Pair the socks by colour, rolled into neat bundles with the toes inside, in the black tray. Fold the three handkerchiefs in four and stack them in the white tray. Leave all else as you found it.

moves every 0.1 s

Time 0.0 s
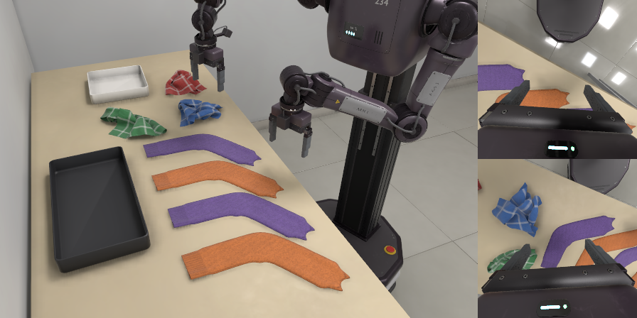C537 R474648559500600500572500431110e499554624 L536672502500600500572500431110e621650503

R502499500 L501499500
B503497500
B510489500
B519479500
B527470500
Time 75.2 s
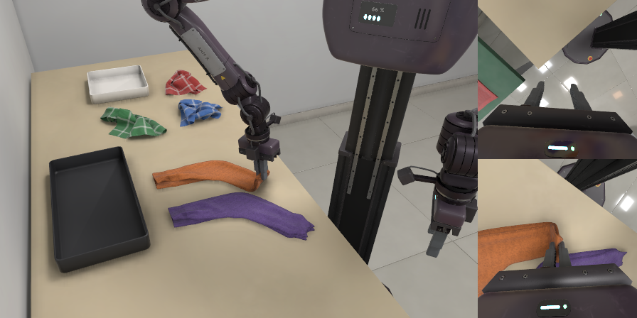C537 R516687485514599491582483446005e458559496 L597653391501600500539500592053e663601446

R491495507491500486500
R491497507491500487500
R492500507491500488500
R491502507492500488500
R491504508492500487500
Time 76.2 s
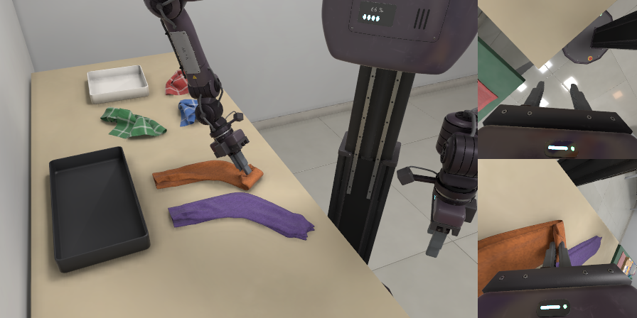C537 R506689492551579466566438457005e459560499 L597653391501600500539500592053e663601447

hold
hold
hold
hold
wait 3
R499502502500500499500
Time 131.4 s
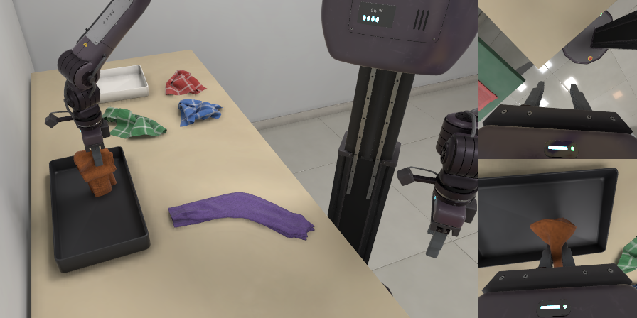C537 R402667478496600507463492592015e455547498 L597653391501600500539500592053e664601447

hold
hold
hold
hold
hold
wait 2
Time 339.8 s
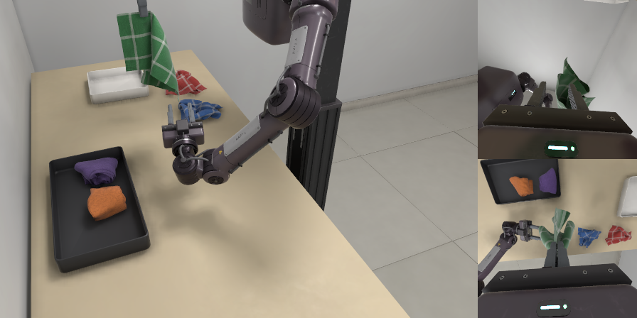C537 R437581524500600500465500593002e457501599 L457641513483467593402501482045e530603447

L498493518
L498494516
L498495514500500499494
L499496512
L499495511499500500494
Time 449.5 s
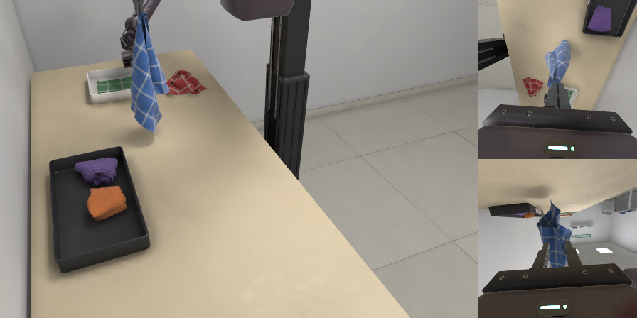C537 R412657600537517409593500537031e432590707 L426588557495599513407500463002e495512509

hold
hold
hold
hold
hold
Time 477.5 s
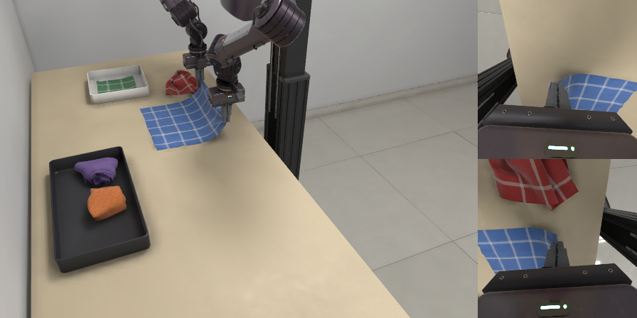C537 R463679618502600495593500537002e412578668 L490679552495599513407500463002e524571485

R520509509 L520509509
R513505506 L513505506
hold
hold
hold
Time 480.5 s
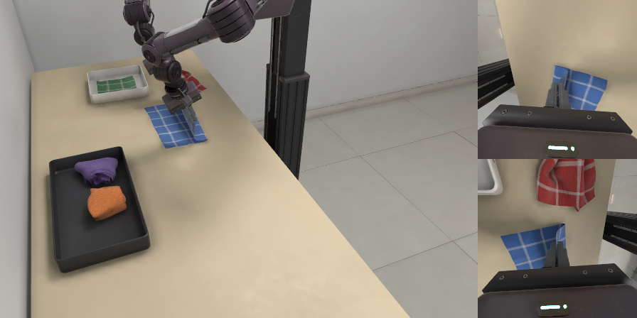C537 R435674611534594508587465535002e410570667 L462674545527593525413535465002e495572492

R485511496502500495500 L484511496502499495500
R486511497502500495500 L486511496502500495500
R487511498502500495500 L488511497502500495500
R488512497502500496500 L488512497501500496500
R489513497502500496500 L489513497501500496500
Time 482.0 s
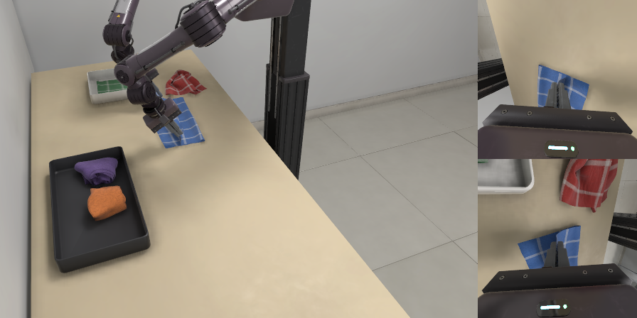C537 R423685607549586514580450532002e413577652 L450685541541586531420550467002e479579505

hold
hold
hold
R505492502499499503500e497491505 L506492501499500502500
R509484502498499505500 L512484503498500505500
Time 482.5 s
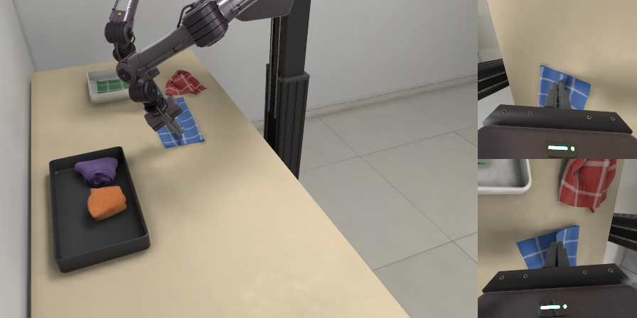C537 R424683608546588513582452533002e412575653 L451683541539587530419548467002e480578503

R510481503497499506500 L515482504498499506500
R511483503497499505500 L515483505498498506500
R511485503498499505500 L514484505498499505500
R510486504498499505500 L513485505498499505500
R511486504497499505500 L514486505498499505500
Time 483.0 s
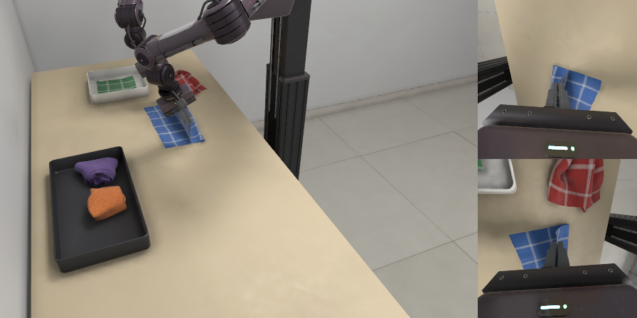C537 R429675609537592510585462536002e410569664 L458675543529592527415538463002e493573493

R512486505497499506500 L515486506497499506500
R513485505498499506500 L516485506497499506500e517489491
R514486505498499506500 L517486506497499506500e517490492
R515487505497499506500 L516488506498499506500
R515489506497499506500 L516489506498499506500
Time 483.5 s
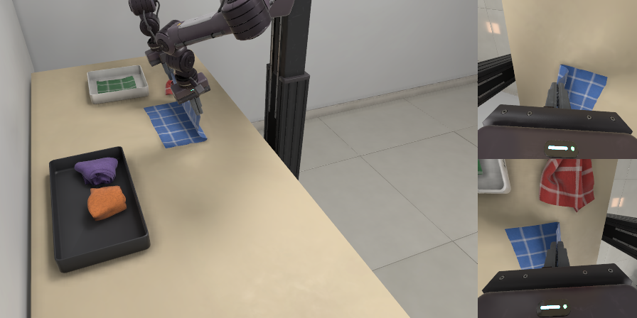C537 R437667612525597505588475540002e410565672 L467667547516596523412525460002e505569488

R515492507497499506500 L516491507497500506500
R516495507497499506500 L517495508497500506500
R517500507498499506500 L518500508497499506500
R517505507498500506500e500502500 L519505507497500505500
R518510508498500505500 L519510508498500505500
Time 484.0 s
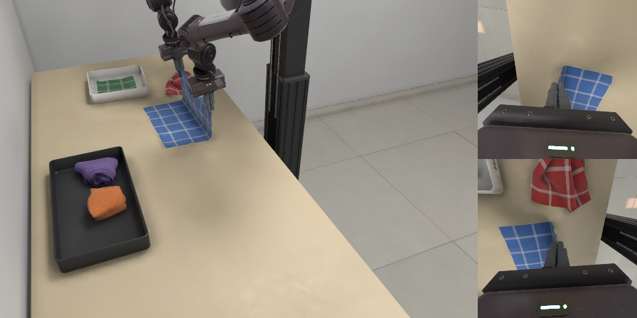C537 R445667615515599501590486541002e410565675 L476666550507598518410514458002e514568486

R518513509498500505500 L517512508498500505500
R512508506498500503500 L511508505
hold
R501500501 L501500501
hold
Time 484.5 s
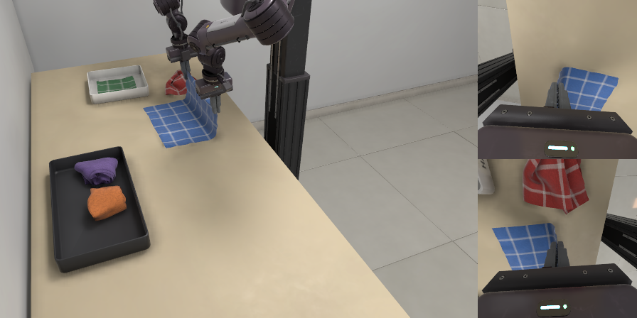C537 R450670617510599499590491542002e411567676 L480670552502599516410509458002e517570485

hold
hold
hold
R501499501 L501499502
hold
hold
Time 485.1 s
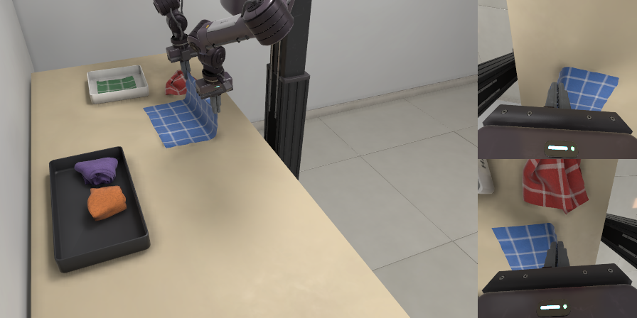C537 R450670617510599499590491542002e411567675 L481670552502599516410509458002e517570485

R501499500
hold
R497500500501500499500 L497500499500500499500
R490501498502500496500 L490501497502500497500
R485502496502500494500 L485502496503500495500
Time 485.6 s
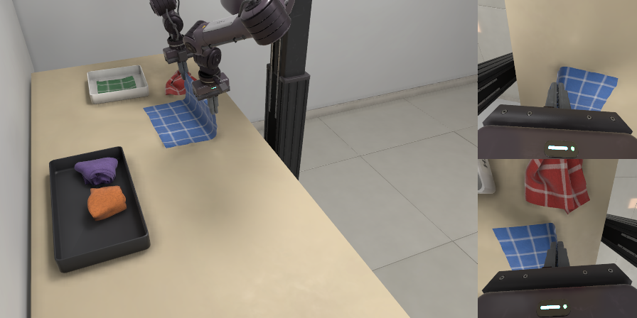C537 R447670616514599501590487542002e411567675 L478670551506598518410513458002e515570486

R484504495502500494500 L484503495503500494500
R484505495503500494500 L484504495502500494500
R485504495503500494500 L485504496502500494500
R486504495502500494500 L486505495503500494500
R486506495502500495500 L486505495503500494500
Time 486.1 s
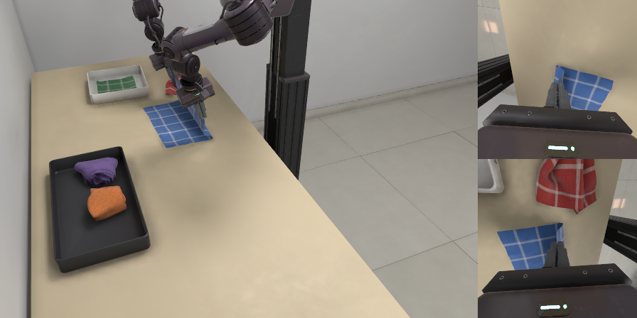C537 R438673612526596506588474541002e410568672 L469673548517596523412526459002e506572488

R486507495503500495500 L486506495502500494500e479501507
R486508495503500494500 L486508495502500494500e476502509
R486509495503500494500e500503482 L486509494503500494500
R486510496503500494500e500504478 L486509494503500494500
R486511495503500494500 L487511495503500494500
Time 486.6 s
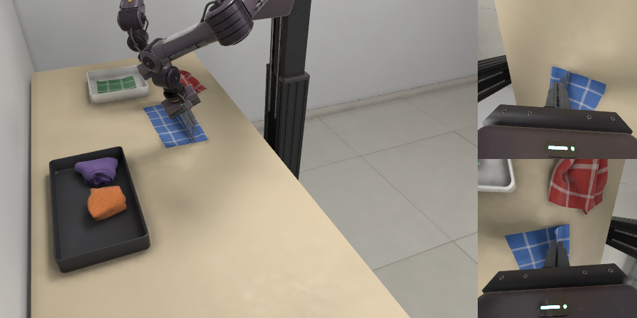C537 R429678609537592511584462539002e410570663 L460678545529591529416538461002e495574492

R487512495503500493500 L487513495502500494500
R487514496503500493500 L487514495502500493500
R487516496503500493500 L487515495503500493500
R490513497502500495500 L490512497503500495500
R496505499 L496505499
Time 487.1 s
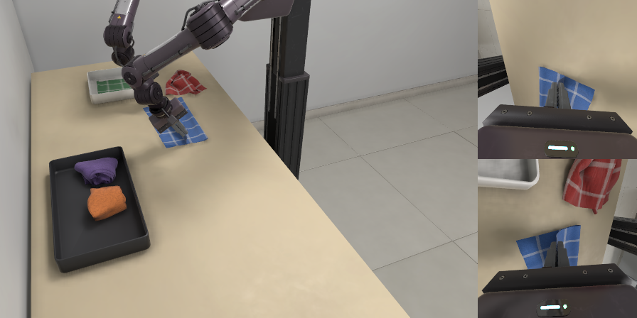C537 R423686606548586516579450536002e413577649 L453686542539586534421550464002e483579501

hold
L502499501499500500500
R501499501
hold
hold
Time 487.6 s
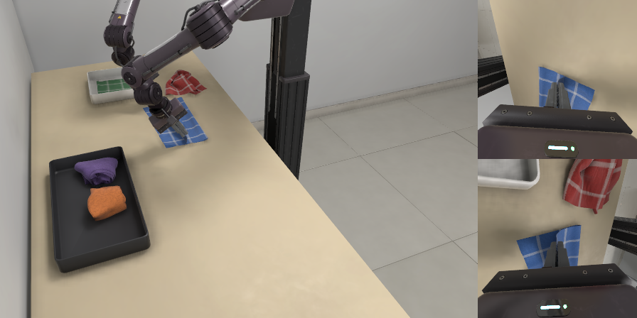C537 R423686606547587516579450536002e413577649 L454686542539586533421550464002e483579502

hold
hold
L501499501
hold
R500500501
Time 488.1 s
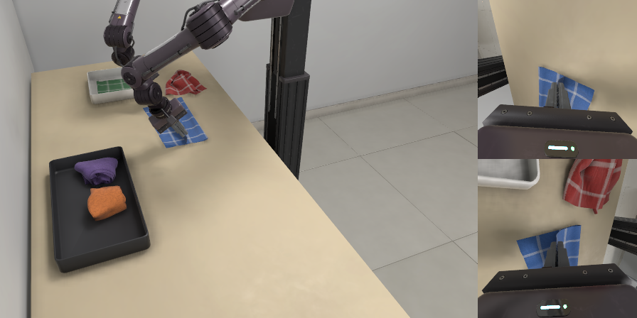C537 R423686606547587516579450536002e413577649 L454686542539586533421550464002e483579502

hold
hold
R499502501 L497502499
R497505500501501499500 L493505498501501499500
R497506499 L492506498
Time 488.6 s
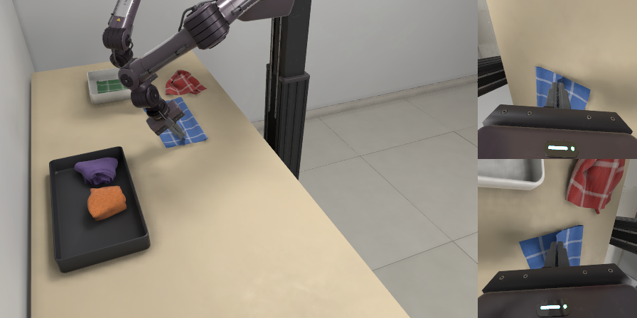C537 R421688606548586516579449535002e414578647 L451687541540585534421551465002e481580504

R496506499500502499500 L493506497500501499500
R496506499 L494506497
R497506499500501500500 L495506498500502500500
R497506500501501499500 L495507498500502499500
R496507500 L495507498
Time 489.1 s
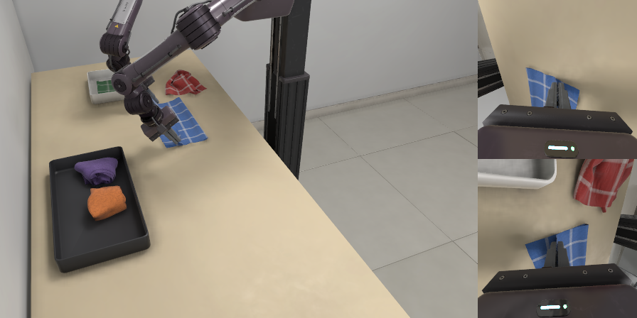C537 R419691605550585515579448533002e416581642 L447691539542585533421552467002e475583510

R496506499500501499500 L495506499
R498504499500501500510 L496504499500501499510
R499501500500500501506 L498501499500501500506
R500499501499500502510 L499498500499500502510
R500497501 L500496501499500503500
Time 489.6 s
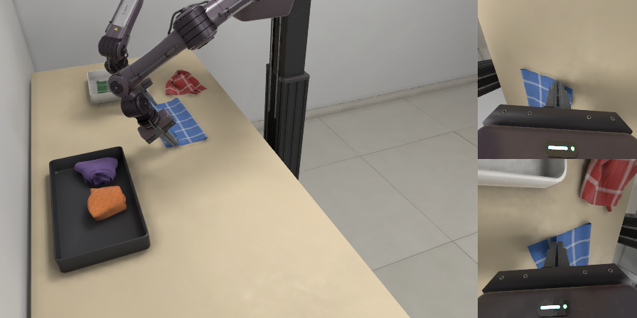C537 R417693604550586515579448533002e417583640 L445693538542585532421552467002e473584513

R501496501499500502515 L501496501499500502515
R500497501499500503500 L500497500499500503500
R499498501499500504516 L499497500499500504510
R499497500498500504500 L499497500498500504500
R499497500498500504500 L500498500498500504500
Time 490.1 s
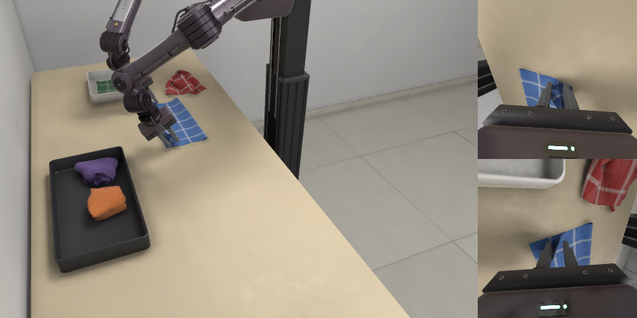C537 R416692604545589513582454534021e415581645 L444692538537588530418546466022e476582509

hold
hold
L500499501
hold
hold
hold
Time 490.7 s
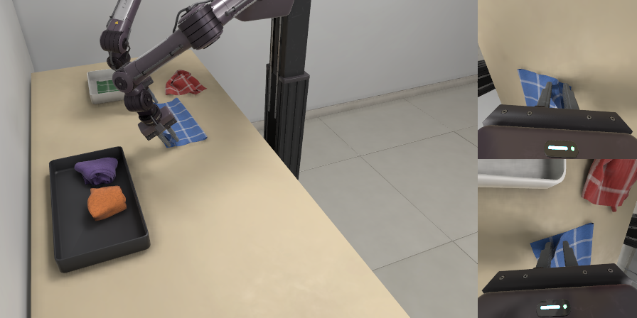C537 R416692604543590512583456534021e415580646 L444692538535589529417544466022e477582508

hold
hold
R502498501 L502498501
hold
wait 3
R494497499499500501500 L500496500499500502506
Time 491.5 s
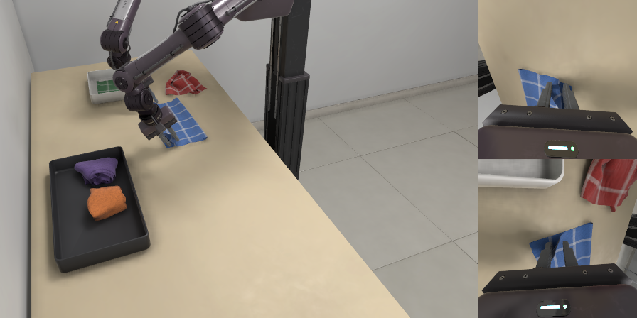C537 R416691604543590512583456534021e414580646 L444691538535589529417544466022e477582507

R487495496499500502500 L499492500498500504512
R485493494499500503500 L498490500498500505500
R488492495499500503504 L498490499498500504500
R489490496498500505500 L496491498498500505500
R490489497497500507508 L493492498498500506500
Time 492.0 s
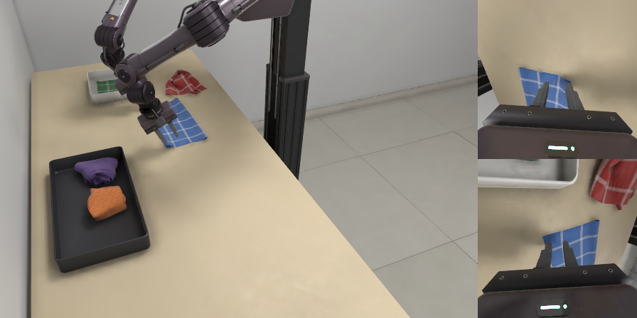C537 R409688601537592510585462535021e414577646 L442687537527593526414536464034e481578502

R492488499497500508500 L491492497498500506500
R494487498496500508500 L490492497498500506500
R497491499497500505500 L494495498498500504500
hold
hold
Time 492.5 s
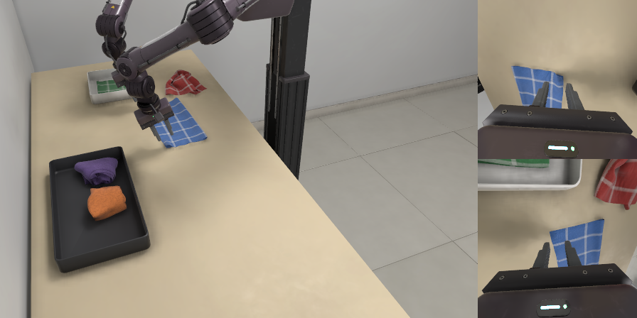C537 R406683600527596505589473537029e411573652 L439684536520595523411527464034e483576500

hold
hold
hold
R500494500498494503500 L504494503497494502500
R499490497496488505503 L507489504494487503500
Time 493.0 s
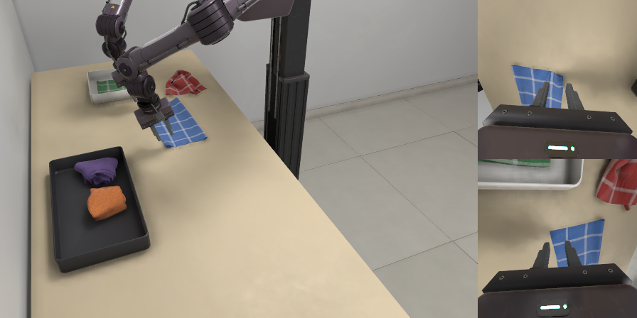C537 R405683600526596505588474540029e411572653 L439683536518596522412526460034e485576499

R499489496496485506500e499485498 L509487505494485504500
R500490496496485506500 L509488506494486505500
R500491495495485506500 L509490507494486505500e512494492
R500492495495485506504 L509491508494485504500e509495494
R500493494495485506500 L509492509493485504500e507499496
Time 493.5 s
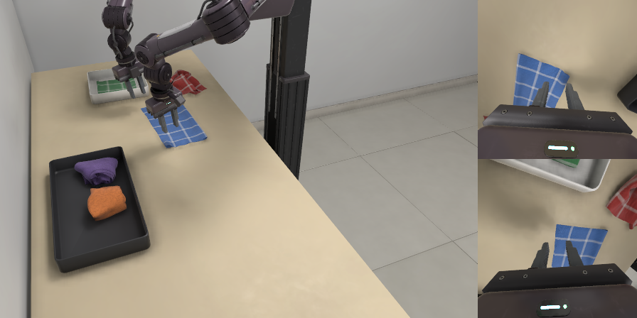C537 R405677596514599502575488566033e410565654 L443678539504599514426513434034e494573493

R500494493496486505500 L509493509493486504500
R501496493496486505500 L510495510494486504500
R503497493495485505500 L511497510495486504503
R503498493496485503503 L512499512497486503500
R504499493499486501500 L513500515499485502500
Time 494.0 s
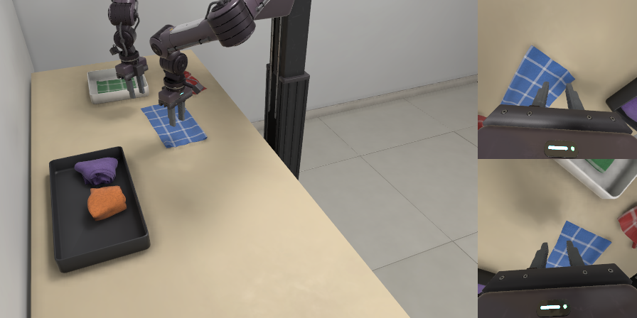C537 R405676592505600497554500584036e410561654 L449675544495600503446500416034e497574492

R506500492500486499500 L514500518500485501500
R506500491499486498500 L514500519500486501504
R507500490499486499500 L514500521500486501500
R507501490499486499500 L514500523501486501505
R507501490499485499503 L513501524501486501500
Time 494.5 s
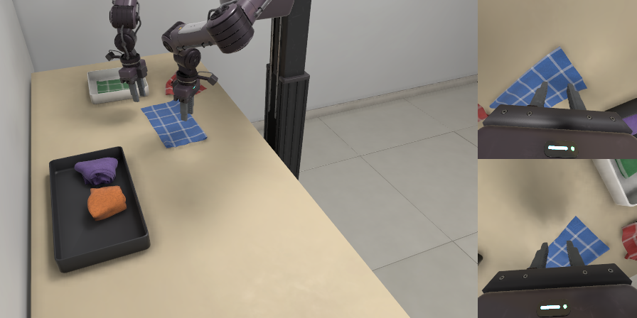C537 R408676586508600498529500596036e411561647 L456676555492600502472500404039e495579494

R508501490500486499500 L510501523500486501500
R508501489500486499500 L507501523500486502500e485508511
R508501489499485498500e504506487 L504502522500485502500
R509502489499485498500e504508486 L502503521500485501500
R509504489500485498500 L500505521500485500500
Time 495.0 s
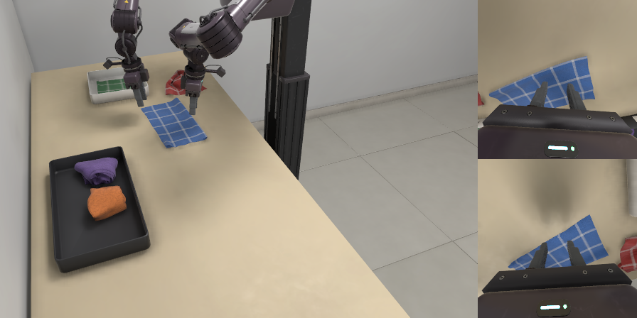C537 R412677581511599499503500600039e413562640 L459677566489599500497499400039e488585500

R509507489501485498500 L499507522500484500500
R511509488501484497500e510513477 L498509522500484501500
R511511488500484497500e510517479 L497511523500484501500
R511513488500485497500e513516478 L495512524500484501500
R511513488500485498500e515517477 L494513524500485501500e505536525
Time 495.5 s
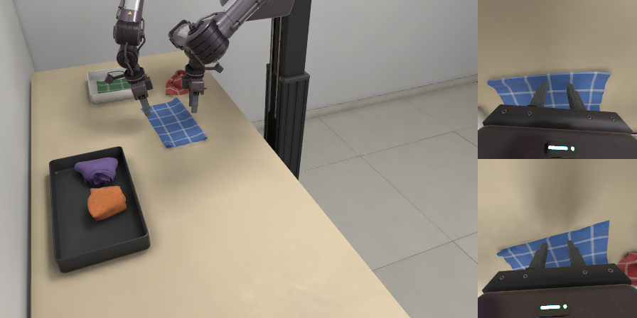C537 R418683573516599505471500596039e419568628 L457683579489599496530500405039e479594512

R511513488500486498500e516518478 L493513523500486501500e526555527
R508508492500491498500e512513485 L498509513500491500500e523541519
Re505506494 Le509514507
hold
hold
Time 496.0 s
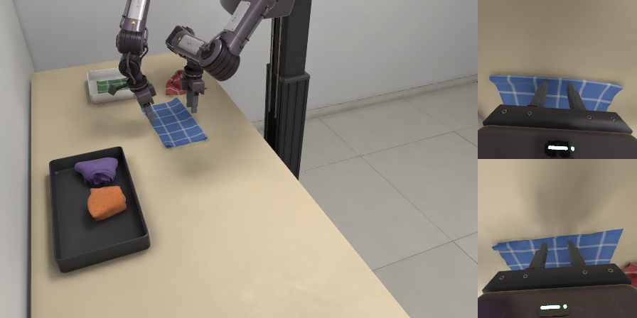C537 R421687569518598508457500590039e423573622 L455687585489599495543500410039e487610520

R501500502
hold
R503502501 L496502498
R504507501e504511498 L487508493
R504510501e505515499 L483511491
